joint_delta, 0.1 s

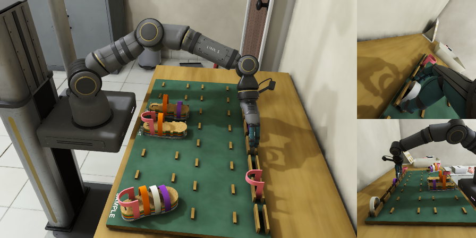R joints -24 55 -44 63 -3 62 93, 617 -96 67, 14 -1 -99, 0 -100 1, 59, tips 13 4 105, 17 75 106, 3 75 105. Torso joints 460. Base. Camera 448 -790 650, -8 79 -61, 99 10 1

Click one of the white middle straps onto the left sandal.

R499501500506500494502501i500500500 B500500500
